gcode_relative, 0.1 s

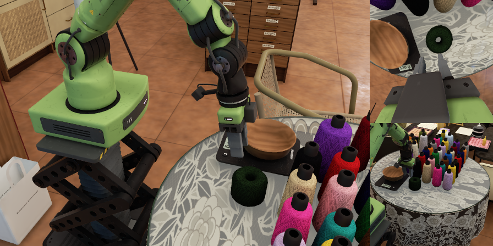R 449 -70 126, 19 -1 -98, -7 -100 -1, 34. Camera 515 -690 636, -25 77 -59, 95 30 0

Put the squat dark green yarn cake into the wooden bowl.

G91 G1 X5.9 Y-8.0 Z-4.8 A-0.3 B-1.0 C0.9 S66.4
